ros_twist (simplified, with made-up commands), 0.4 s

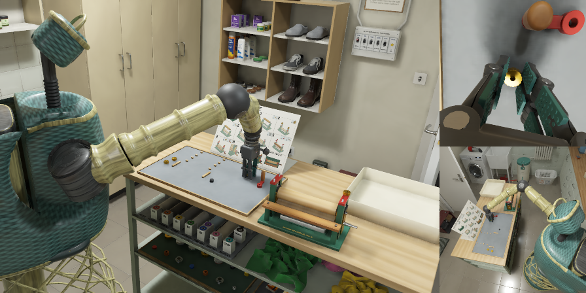R 852 16 32, 0 -1 -100, -91 -42 0, 22. Base. Camera -106 -1324 908, 46 78 -41, 87 -49 4

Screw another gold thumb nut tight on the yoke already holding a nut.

twist: {linear: {x: -0.001, y: -0.001, z: 0.049}, angular: {x: 0.00, y: 0.00, z: 0.00}}
gripper: {position: 0.013}
cmd_vel: {linear: {x: 0.000, y: 0.000}, angular: {z: 0.000}}
